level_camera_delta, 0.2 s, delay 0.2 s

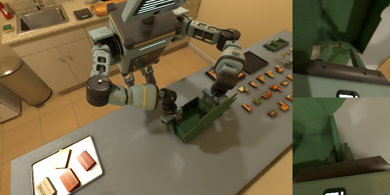R 146 692 264, 26 82 -51, -84 -7 -54, 20. L 335 643 397, -2 100 3, -55 -3 84, 59. Base. Camera 1584, -1 82 57, 100 2 0

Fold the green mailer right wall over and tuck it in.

R495508494497503505498 L502513501502500500501 B500500500
